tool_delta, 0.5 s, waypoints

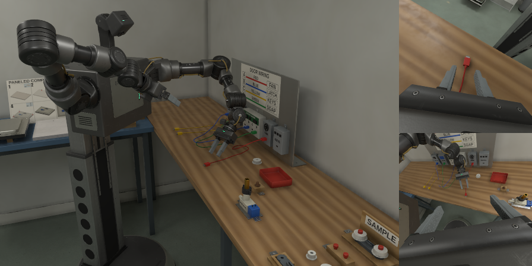R -132 359 1334, 53 61 59, 72 5 -69, 110. L 63 693 1593, -53 71 -46, -65 2 76, 42. Base. Camera 1568, -1 35 94, 100 2 0

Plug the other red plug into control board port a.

R500499500 L505504557497501500500 B500500500
